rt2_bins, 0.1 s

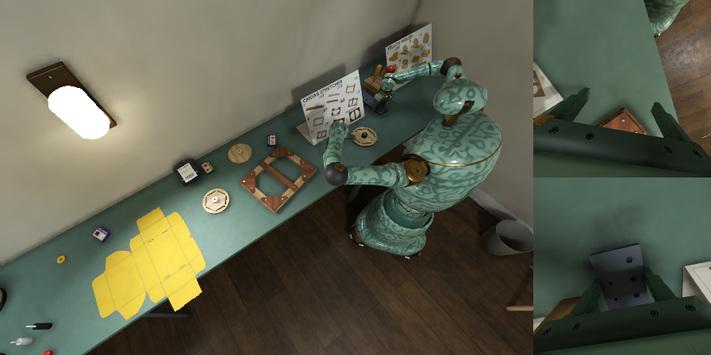R 524 -318 804, 0 0 -100, 17 98 0, 72. L 451 253 898, -1 -1 -100, -68 73 0, 108. Base. Camera 60 965 1999, 43 -28 -86, -67 -74 -9

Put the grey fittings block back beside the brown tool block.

0 128 128 125 128 128 128 112 128 128 128 128 128 128 5 128 128 128
